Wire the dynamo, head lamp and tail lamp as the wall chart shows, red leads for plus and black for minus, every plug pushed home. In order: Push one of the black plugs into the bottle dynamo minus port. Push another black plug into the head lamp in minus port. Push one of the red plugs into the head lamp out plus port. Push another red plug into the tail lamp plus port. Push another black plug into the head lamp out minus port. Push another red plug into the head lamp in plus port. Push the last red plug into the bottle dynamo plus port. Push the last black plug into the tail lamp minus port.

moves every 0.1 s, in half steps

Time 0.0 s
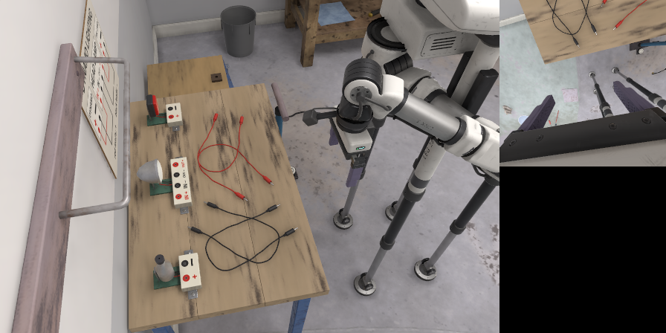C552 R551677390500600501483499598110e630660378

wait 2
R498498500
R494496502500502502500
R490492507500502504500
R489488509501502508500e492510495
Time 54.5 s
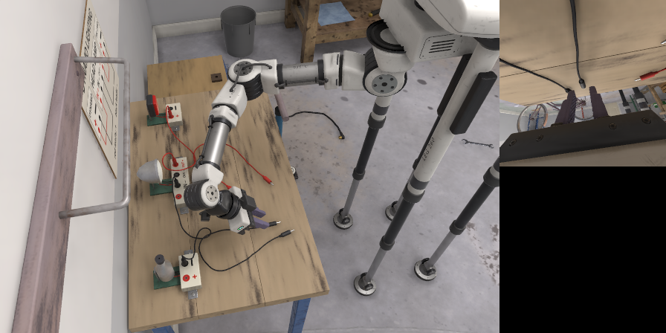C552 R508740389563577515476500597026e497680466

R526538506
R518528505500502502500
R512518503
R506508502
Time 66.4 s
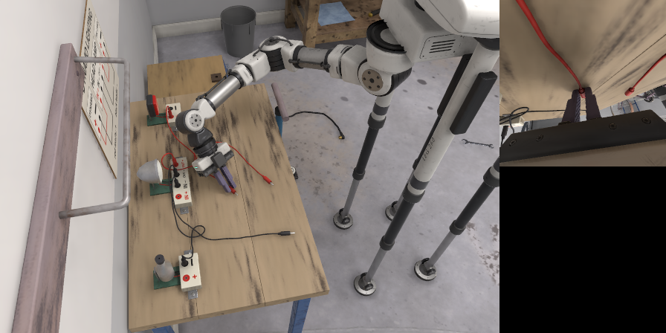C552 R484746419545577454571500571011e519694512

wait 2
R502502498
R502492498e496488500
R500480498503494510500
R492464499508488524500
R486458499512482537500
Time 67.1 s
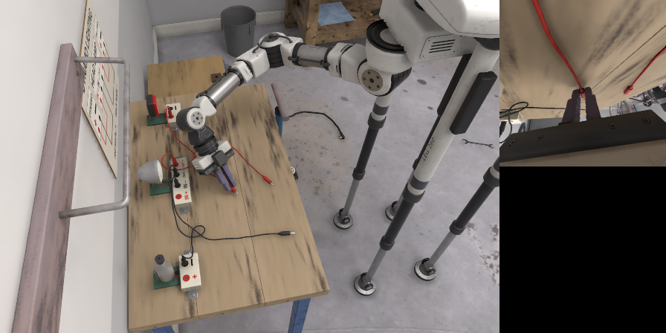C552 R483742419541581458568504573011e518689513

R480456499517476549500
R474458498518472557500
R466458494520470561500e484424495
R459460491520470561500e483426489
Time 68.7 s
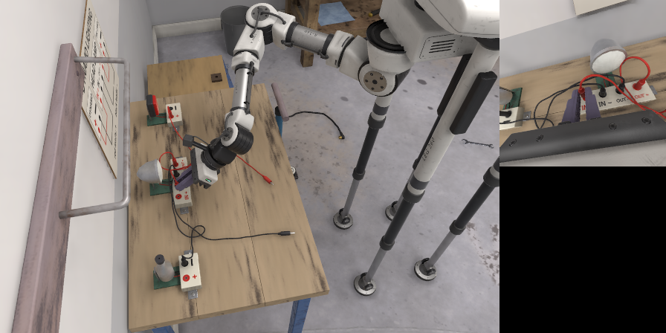C552 R448727411426566486482501598011e508662504

R492508499
R496502500500500500500
hold
hold
R500508502
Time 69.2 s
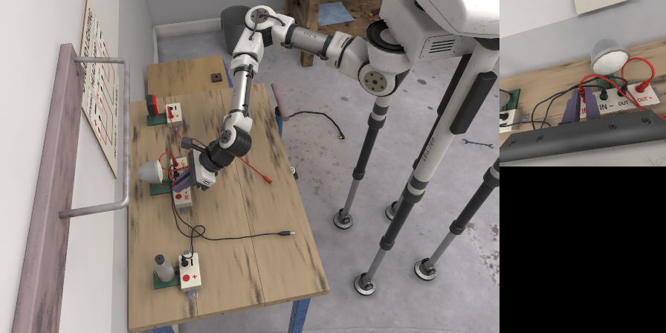C552 R446729410425565486482500598011e508663503

R502516502
R502520502
R500518502
R500514500
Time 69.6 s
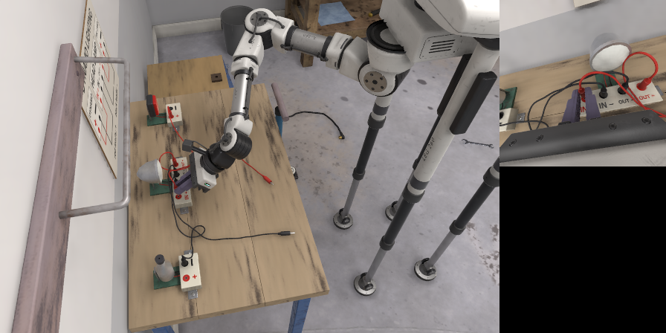C552 R446732411426565486482500598011e508666503

R500514500
R500516500e498506498
R500516500e496502498
hold
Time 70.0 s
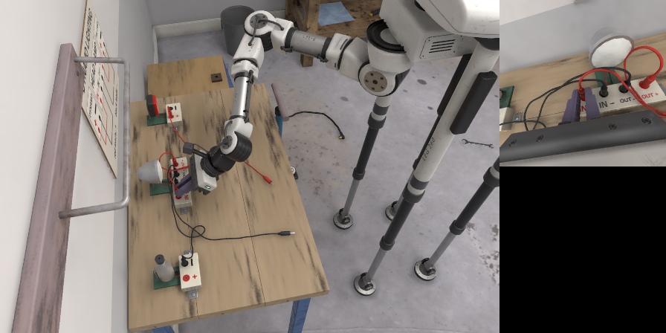C552 R446735411425565486482500598011e508667503

hold
hold
R500514502
R500524502
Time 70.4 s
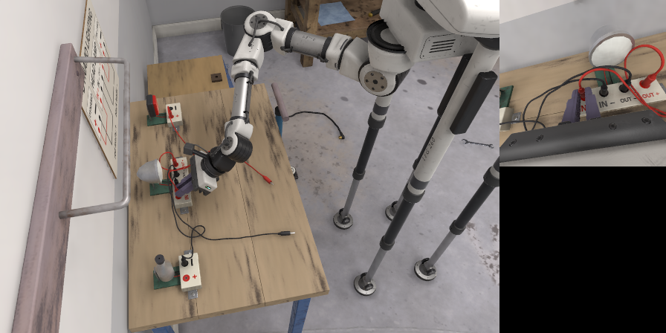C552 R446735411425565486482500598011e508667503

R498530502
R500530502
R498530502
R500522502502500496500
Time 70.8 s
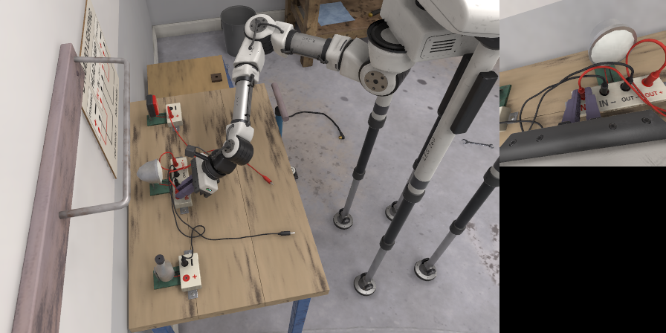C552 R446737411424563486482500598011e508670503

R500510502
R500498502
R500496502
hold
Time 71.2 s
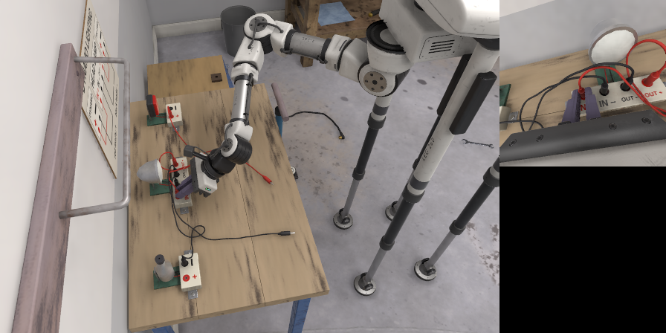C552 R446737411426565486481500598011e508669503

hold
R500496502500500500515
hold
hold
hold
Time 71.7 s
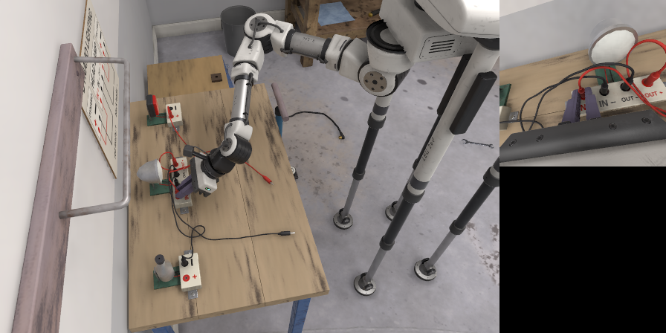C552 R446737411426565485481500598014e508669503

hold
R500500500
R502498500e498490496
R510492501
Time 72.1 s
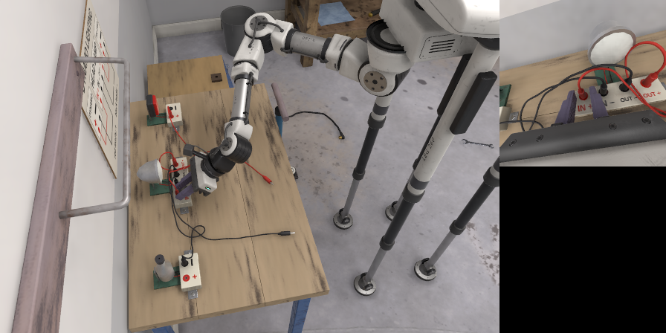C552 R446736411426565486481500598026e508668503

R524482504500502498500
R539472509497504492500
R553468515493510480500
R561472518488518465500e518472525
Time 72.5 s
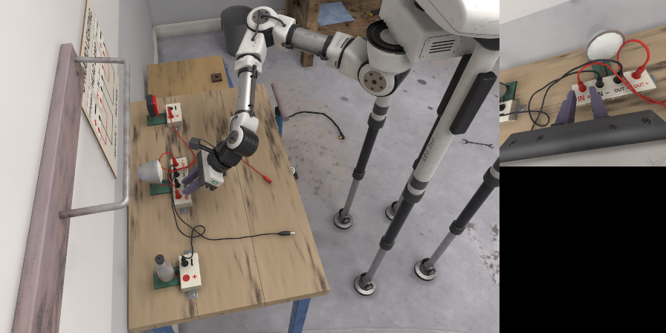C552 R453732413429569487485503599026e510665506

R568478522483526451500
R570480525480530443500e522482529
R574486529480530441500e526494534
R574488531480530443500e528500534
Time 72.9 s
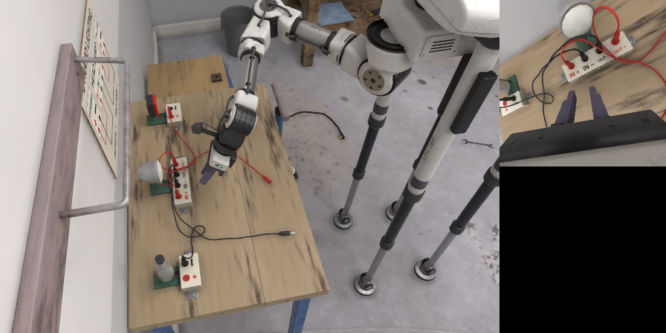C552 R467728418455589488507517598026e514661512

R574490529478530443500
R574494531478530441500
R574496531478530441500
R574500531480528441500
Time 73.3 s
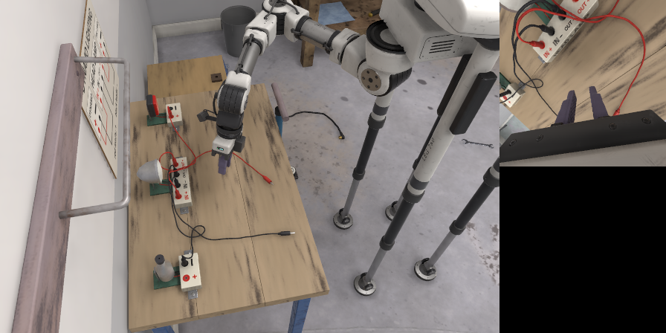C552 R481726425488598481535522591026e521666520

R574504531480528441500e541536537
R572508531480530441500
R568514530480530443500
R566522526480530443500
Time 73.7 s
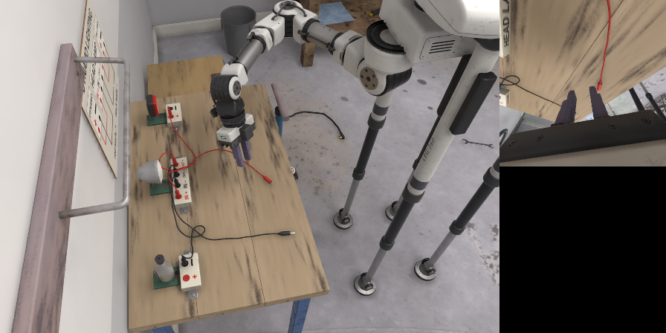C552 R495727431521592467559515579026e530674528

R555528520481526449500
R543532513485522457500
R528532504490516469500
R516528499495508482500
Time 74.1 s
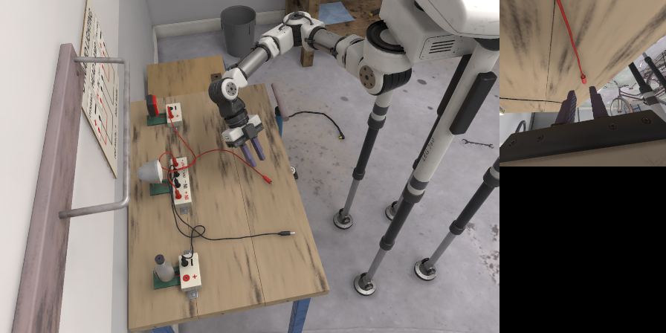C552 R505733434541579453574502568026e538686532

R508520499497504492500
hold
R500502500500500500500
hold
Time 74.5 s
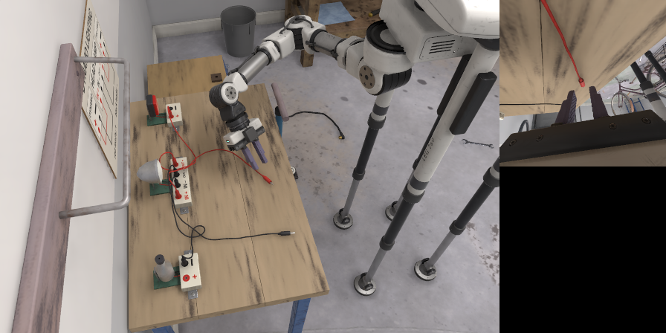C552 R506736434543577452575500566026e539688532

hold
R502504496
R505510492500502500500
R513522485
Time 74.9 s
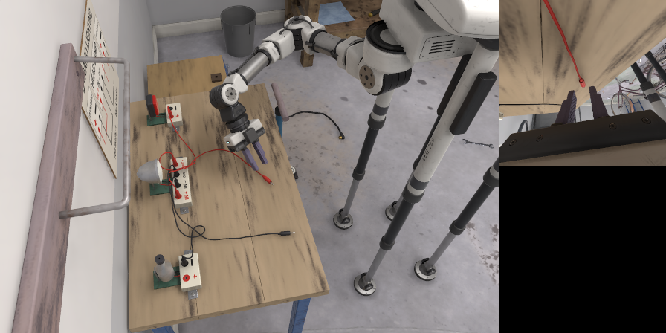C552 R506737433542577452575500566026e539689532

R519532481500504500500e504512498
R521538477500504500500e502514496
R519538477
R513530481500502500500
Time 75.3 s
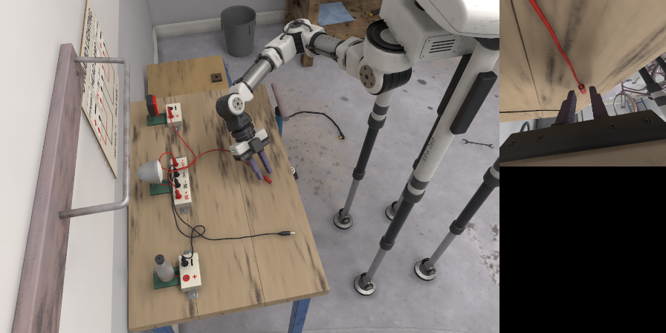C552 R510744429541577451576500565026e539692531

R507520489
R504508496
hold
hold
R502508498500500500474
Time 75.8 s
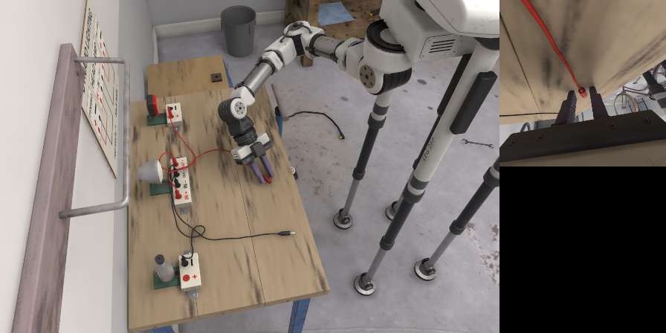C552 R510745428541577451577500564026e539693530

hold
hold
hold
hold
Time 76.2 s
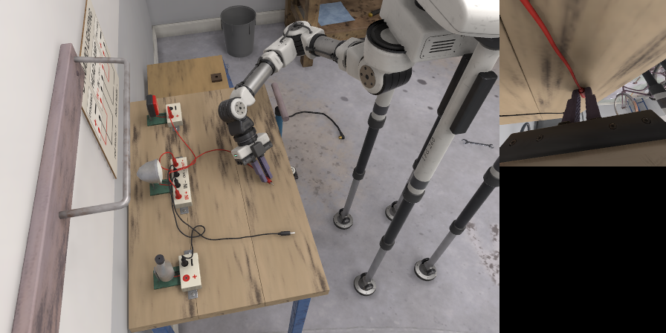C552 R511745428541577451577500564011e539693530

hold
R502502496
R500494494
R497480484502496506500
R488464475507492514500
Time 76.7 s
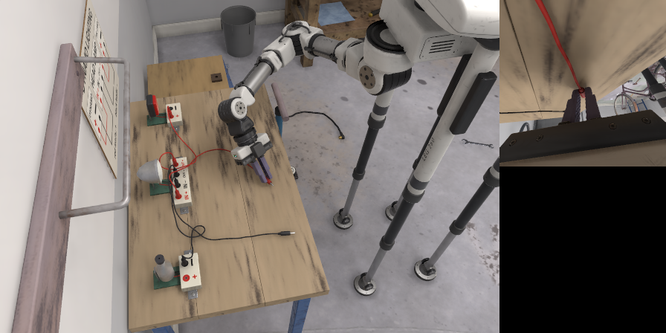C552 R510743426540578452576502565011e538692530

R479458455510486525500
R468458438512480537500
R463462422515476545500
R458466417517474549500e404428418
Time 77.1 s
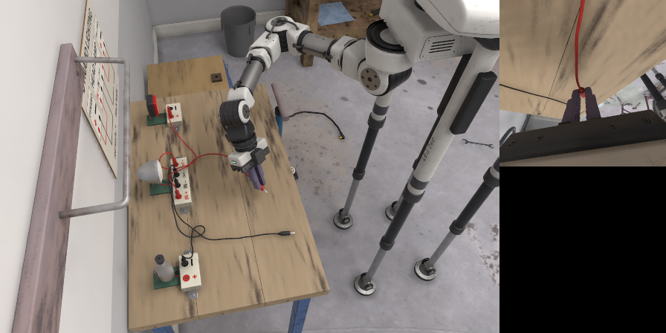C552 R505736415527589463566511574011e523682521

R454472413517474549500e408424404
R450474411517474549500
R450478409517474549500
R448478409517474549500
